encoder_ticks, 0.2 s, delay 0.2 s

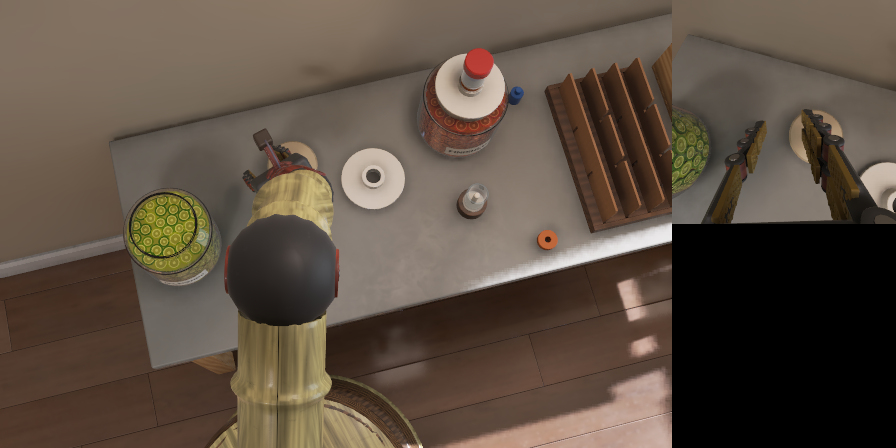R joints 31 13 39 108 108 18 39, 544 -214 83, 51 4 -86, 8 -100 0, 46. Torso joints 202. Camera 96 -102 1486, 21 -12 -97, -49 -87 0
2405,2192,2495,3277,3278,2258,2492,46,202

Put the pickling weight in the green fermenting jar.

2461,2209,2445,3295,3222,2257,2543,46,202
